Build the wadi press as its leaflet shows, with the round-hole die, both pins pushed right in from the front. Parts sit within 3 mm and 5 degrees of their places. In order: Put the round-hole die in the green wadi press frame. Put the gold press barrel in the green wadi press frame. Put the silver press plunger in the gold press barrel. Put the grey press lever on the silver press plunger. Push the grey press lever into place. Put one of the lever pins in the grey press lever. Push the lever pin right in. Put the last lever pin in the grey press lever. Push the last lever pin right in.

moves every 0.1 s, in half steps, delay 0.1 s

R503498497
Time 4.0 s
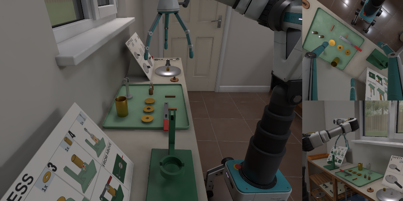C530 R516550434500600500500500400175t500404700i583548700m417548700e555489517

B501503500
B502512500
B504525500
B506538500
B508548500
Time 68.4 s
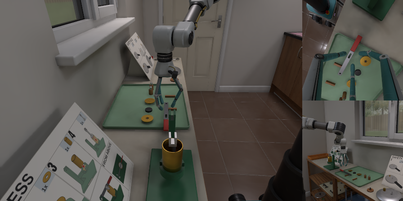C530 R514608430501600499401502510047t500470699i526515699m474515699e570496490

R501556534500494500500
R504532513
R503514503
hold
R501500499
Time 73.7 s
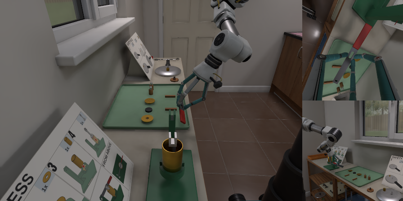C530 R529600418444583504417444507015t500477699i508505696m493506696e588509499

R530452414502500560500e475594439
R524452409504500558500e473606422
R521450403504500558500e491620412
R514448396504502558500i501486498m499486498e513630403
R509444390504502555500e533630398
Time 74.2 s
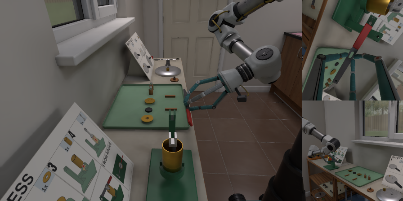C530 R532588400415552505448414505015t500477699i508505696m493505696e583531484

R500442385505502544500e539618396
R490442383504500531500e540602397
R476444382502500517500e540588397
R463446383e534576394
R448452388
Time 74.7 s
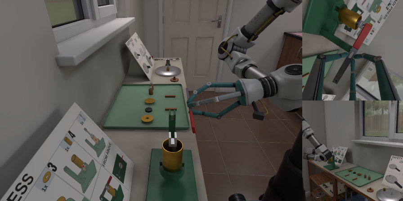C530 R528574372404528507472404503015t500477699i508505697m493505696e592560455

R437460393
R430480412
R432498432
R454516461
R478524482e491496492
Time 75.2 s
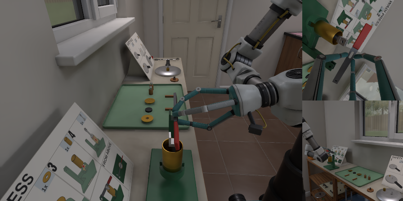C530 R515570355404527508473404503015t500477699i508505697m493505696e587564439

R498520494e497496505
R501512499
hold
R503500497
hold
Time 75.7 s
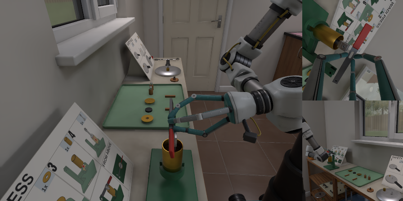C530 R513574354404527507473404503015t500477699i508505697m493505696e586564438

hold
R503500497500500494500
R503506497499500487500
R503510497499500487500
R503512497
R500508497
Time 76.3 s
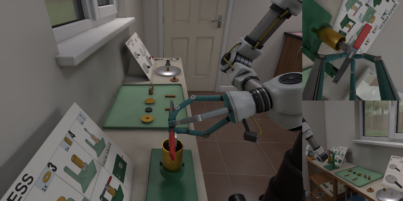C530 R514576354406533507467406504015t500477699i508505697m493505696e587564437

R499506499
R500504497502500509500
R504506499502500517500
R509508498501500526500
R510508499500500530500e502500506
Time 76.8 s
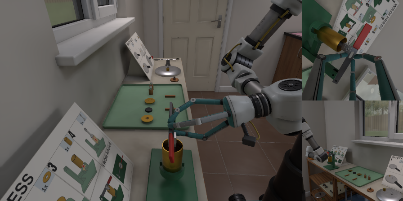C530 R513577354404528507472404503015t500477699i508505697m493505697e587564437

R509508498498500528500e500500503
R507506499497500524500e499500501
R506504498498500515500
R506502498500500508500
hold
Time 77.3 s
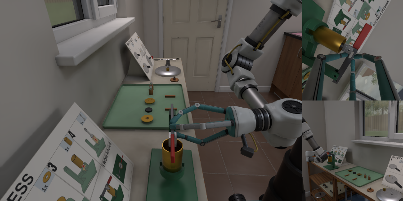C530 R514578354401511507489401504015t500477699i508505697m493505697e588565438

hold
hold
R501498499497500500500
R501500499493500498500
R501502499490500498500
R501504499490502495500t500519494i498493498m499490498
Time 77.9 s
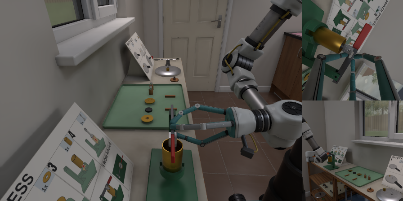C530 R514579354401511507489401507015t500477699i508505697m493505697e588565438

R499500499492502488500t500507498i500497499m500497499
R496492498494500478500t500499500i501500500m499500500
R493488498496500471500t500499500i502501500m498501500
R492488500499500469500e493494504
R492492500498500467500t500501499e490494498
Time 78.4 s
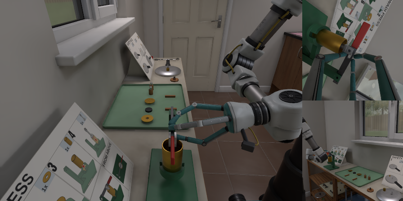C530 R513580354403525507476404512019t500472700i509505696m492506696e589565438

R492492500498500467500t500500499i503502500m497502500
R492494500498500467500t500494499i514508502m486507502
R490494498498500467500t500499499i511506502m489506502
R490496498498500467500t500495499i513507502m486507502
R489498499498500467500t500496500i508504501m491504501
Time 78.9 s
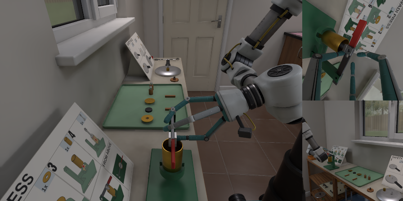C530 R511580355412548506453413513042t500465699i521512698m480512698e587565437

R489500499498500467500t500494500i508504501m492504501e482492489
R489500499497500470500t500498501
R493500498498500480500t500502501
R499500499499500490500t500505500
Rt500504500
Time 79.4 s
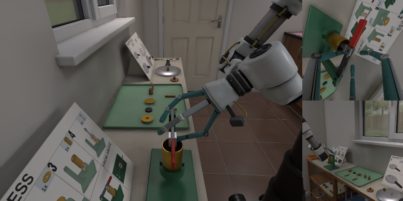C530 R510582355424565505436424515057t500462700i529517699m471517699e584563434

hold
Rt500501500
R503496497t500501500
R513494496
R526492493
R531492481
R529490466
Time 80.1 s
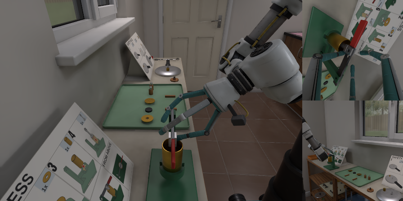C530 R511581355424565505436425515055t500466700i529517699m471517699e585564434

R517494444e491504451
R505498434e485500441
R494502436
R487506450
R482510468
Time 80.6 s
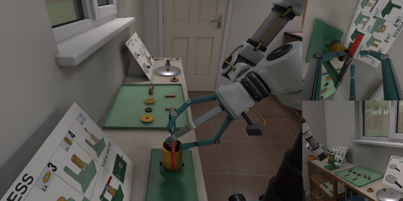C530 R514581344424565505436425515055t500466700i529517699m471517699e584565423

R480512483
R478508493
R479502497
R486494499
R493486498
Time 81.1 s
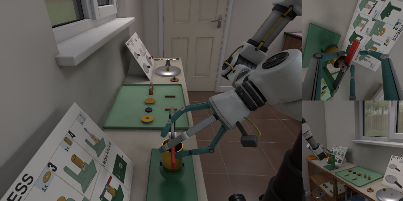C530 R509583340424565505436425515055t500466700i529517699m471517699e582564420

R500482497
R503480497
hold
R501490499
R502494493
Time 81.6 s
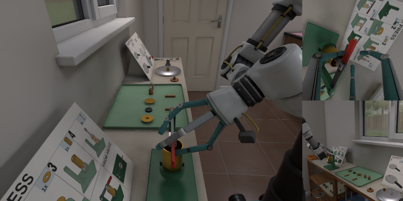C530 R508580340424565505436425515056t500464700i529517699m471517699e581564419

R501496486t500503499
R501496477e491494484
R500498473
R501496475
R501498480t500503500
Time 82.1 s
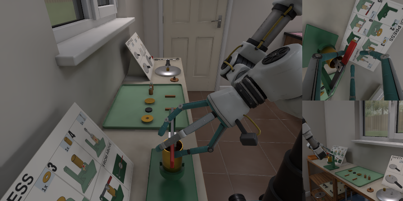C530 R508580338424565505436424515055t500465699i529517699m471517699e580563417

R502498487
hold
R503502495
R502508496t500503499
R503514497
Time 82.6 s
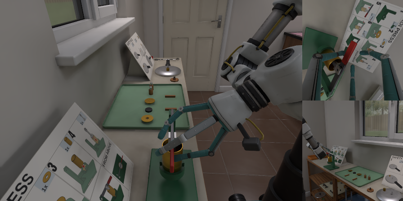C530 R508580335424565505436425515055t500465700i529517699m471517699e580563414

R501514499
Rt500503500
R501504499t500501500
Rt500498500
Rt500497500
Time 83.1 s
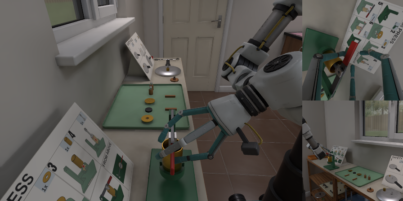C530 R508583335424565505436425515053t500468699i529517699m471517699e581563415

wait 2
R501500499
hold
R501494499
R501486499
R500480497
R502480496
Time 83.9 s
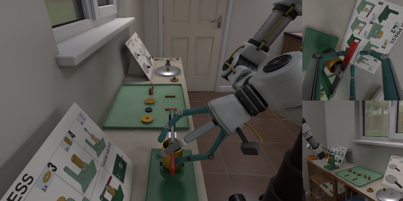C530 R508582335424565505436425515055t500466699i529517699m471517699e581563415

R502484496
Rt500502500
R503494495t500503500
R505496490t500504500
hold
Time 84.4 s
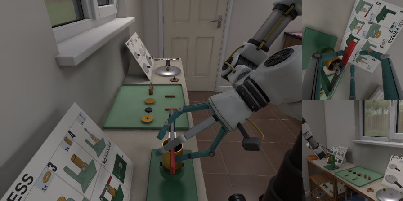C530 R508580335424565505436425515056t500463700i529517699m471517699e580563414

R503500495t500504500
R503506497
R501510499e497500505
R501514499e497500505
R501514499t500503499e498500507
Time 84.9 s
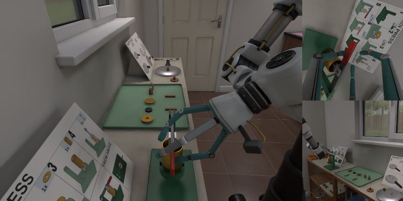C530 R508581334424565505436425515055t500465700i529517699m471517699e580563413

hold
Rt500500499
R503500497t500498500
R503500497
hold
hold
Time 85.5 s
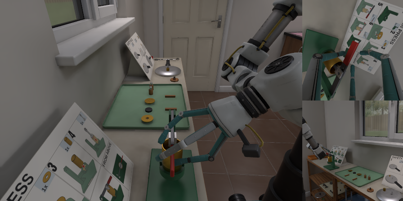C530 R508583334424565505436425515054t500466699i529517699m471517699e580563414

hold
R516494497
R531488496t500502500i498499500m502499500
R547478501504496499500t500508500i493496500m507496500
R550468511511492501500t500511500i490494500m510494500
R542462532527482500500t500506500i495497500m505497500
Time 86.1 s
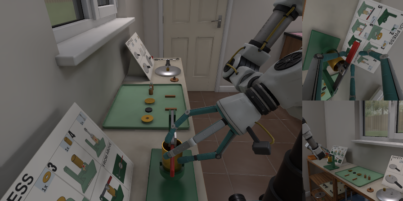C530 R513581334424565504436425513044t500472699i525514699m475514699e582564414

R527458554541472501500t500505499i493496498m506496498e468480548
R516460575549466501500t500501500i499499500m501500500e455468570
R508466590554464500500t500502500i496498500m503498500e453462585
R504472598555464499500t500509498i489494497m511494497e459460595
R503476602555464499500t500499500i500501500m499500500e464454601
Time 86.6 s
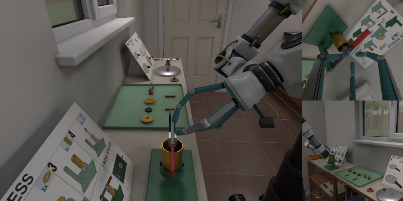C530 R518573349422563508438426475029t500478699i518510699m482510699e576560425

R501480606555464499500t500506499i493496498m507496498e473450607
R501486609557466498500t500497502i506503503m495503503e478444613
R501490612557466498500e486438617
R499492613557466498500i505503502e493432619
R498496615557466498500e503428621
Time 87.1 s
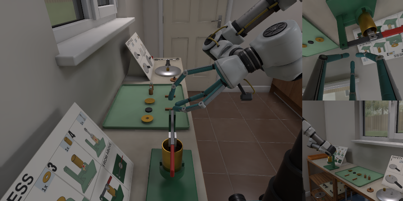C530 R517569373420559512450446432026t500480699i517510700m483509699e570549449

R499498616557468498500e513422623
R499502619558468496500e524418620
R499504619557468495500e534414620
R499508622558468493500e546412615
R499510622558468493500e557412610
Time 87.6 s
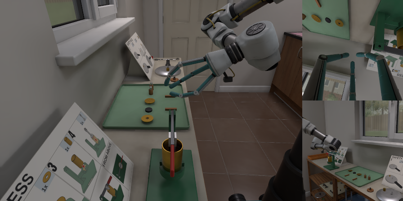C530 R516570399418555516471483406027t500480700i518510700m483510700e573532475

R499514622558470493500e565412603
R499518622558470493500e574414595
R498520625558470493500e581416585
R497524626557470492500
R497528626557472492500
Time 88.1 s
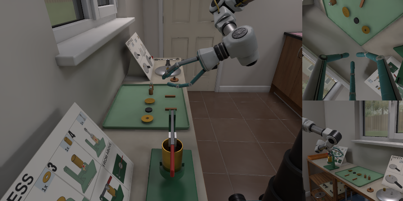C530 R515573427416551520494527404027t500480700i518510700m483510700e586514496

R496532627559472491500
R496536627559472491500
R496540627560472489500
R494546626559472491500
R493552627560474489500
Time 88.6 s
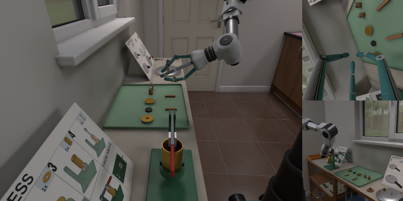C530 R514581455415547524515565426027t500480700i518510700m483510700e604501507

R490558627560474489500
R486564625560474489500
R482574624559476488500
R479582618556478488500
R471590606547482490500
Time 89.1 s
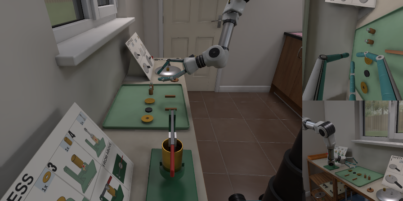C530 R510597486414542528534589470027t500480700i518510700m483510700e611499509

R465590590536486492500
R465576563522492494500
R471552537
R482528516
hold
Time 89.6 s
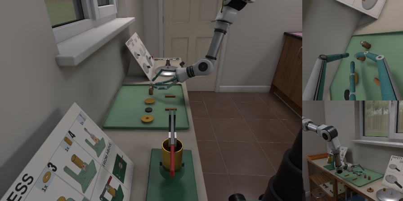C530 R503612500413540529538591488027t500480700i518510700m483510700e604505506

R497502500
R501498499
hold
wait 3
R494502500
R487508501
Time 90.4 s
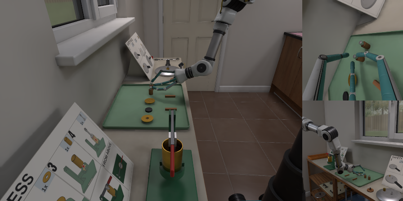C530 R502613500413541529539591487027t500480700i518510700m483510700e603506506

R480512502
R479514503
R483514502499500499500
R486512502
hold
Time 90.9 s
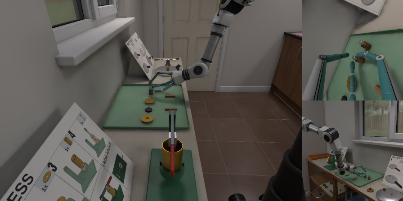C530 R498617501414541529539591487027t500480700i518510700m483510700e600509504

R496502498
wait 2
R501496499
Rt500505500i495497500m505497500
hold
Rt500505500m505497500
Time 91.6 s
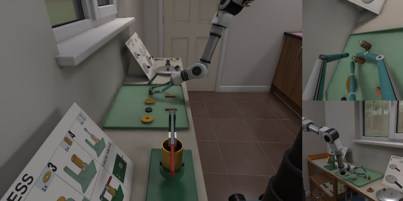C530 R497618501414542529539591487022t500483700i515509700m485509700e599510503

Rt500505500i495497500m504498500
Rt500504499i495497498m506497498
Rt500505497i491495496m509495496
Rt500503498
Rt500502499
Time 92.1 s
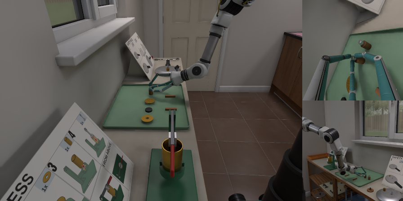C530 R497618501414542529539591487012t500490698i512505699m488505699e599510503

hold
hold
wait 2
R503484497
R503472497
R501454499
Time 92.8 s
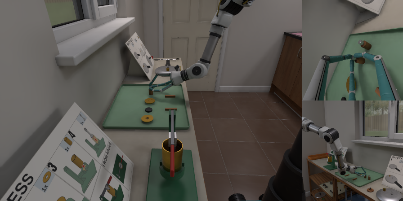C530 R497618501414542529539591487010t500490698i512505699m488504699e599510503

R500446497
R500446497
R502456496
R501472499501498501500
R501482499m508499498
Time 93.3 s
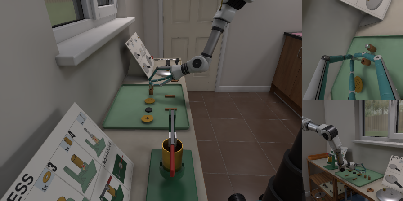C530 R497608501414542529540591487010t500490698i512505699m488504699e604504507

hold
hold
Rm508498497
hold
hold
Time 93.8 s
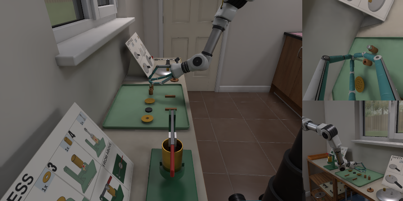C530 R497606501413541528539591487010t500491698i512505699m488504699e605503507

R499482490499500496500
R498468477496498490500
R493448450493496477500
R489438419489494461500
R482436387486492454500
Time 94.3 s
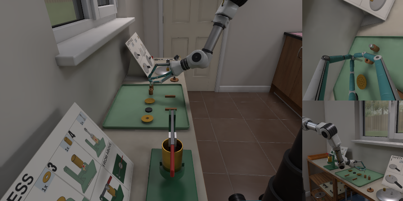C530 R497603498416547527545588486010t500491698i512505699m488504699e607500508

R481440367483490448500
R481450359483488448500
R481456356483488448500
R484462356483486448500e412470474
R486464355484488450500e399464464
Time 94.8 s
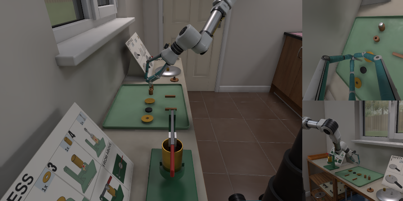C530 R493593471437576514574565481010t500491698i512505699m488504699e602493508

R487468356484488450500e388462452
R487470356483488451500i492499498e384462442
R487472356483490451500e382462431
R487472356483490451500
R487476356483490451500
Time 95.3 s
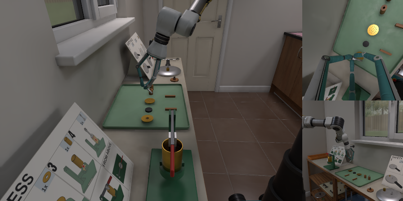C530 R491588439468595499593532483010t500491698i512505699m488504699e578485497

R489478355482488452500i492498497
R491480355480488451500
R494482355480488451500e403500383
R500484353480488451500m508499498
R504488354479488452500
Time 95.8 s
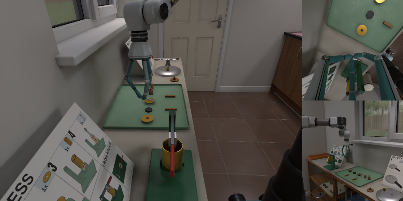C530 R491584408504599485599494490010t500491698i512505699m488504699e554482475

R518494364479490455500
R528498381481492461500e454544397
R536502420487494474500e475530439
R536504457e491514478
R529502485
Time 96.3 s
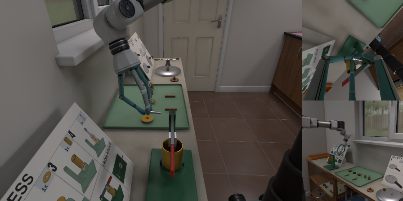C530 R496583380536589473593463500010t500491698i512505699m488505699e541489451

hold
hold
hold
R503498497
hold
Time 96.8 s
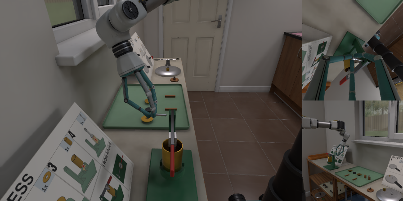C530 R499583378537589472592462501010t500491698i512505699m488505699e541489452

hold
R510498499500498497500
R517498498i492499498
R523498496t500502499
R526498496
R531498496
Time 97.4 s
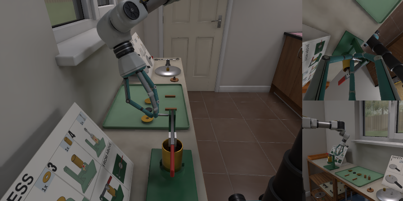C530 R502584378539588473592460502010t500491697i512505699m488505699e541489453

R534498496t500501500m508498498
R534498496
R530496495
R520498495500500497500m508498497
R511498498
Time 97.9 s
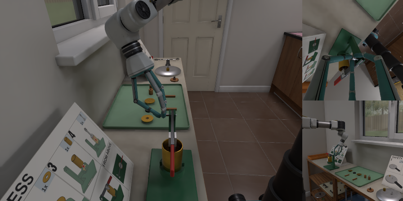C530 R508584377538588473592461502010t500491697i512505699m488505699e543489457

Re499496496
R504498499500500500500
R503496497
hold
hold
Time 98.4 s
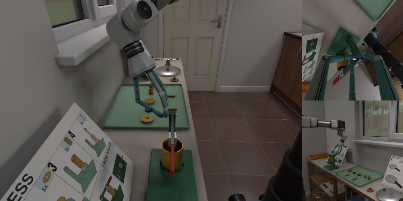C530 R509583377539588473591460502010t500491697i512505699m488505699e543488457

Rt500501500i494499498m506499498
Rt500501500i498499500m502500500
Rt500499500i501500500m499500500
Rt500498500i501501500m499501500
Rt500497500i501501500m498501500
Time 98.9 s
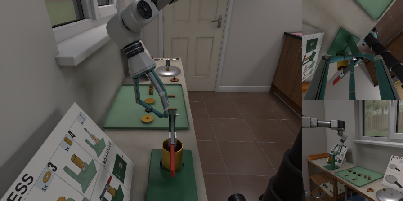C530 R509583377539588473591460502012t500491698i514505699m487505699e543488457

Rt500497500i502502500
Rt500495500i504503500m496503500
Rt500494501i503503500m496503500
Rt500494501i502503500m497503500
Rt500496501m499502500
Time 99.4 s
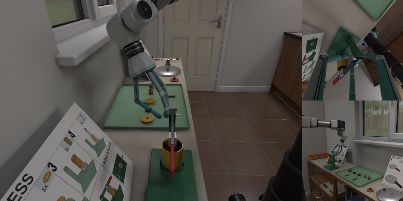C530 R509583377539588473591460502024t500483698i517509699m483508699e543488457

R501498499t500497501
R492498500m500501500
R480500502
R474504510
R479508516
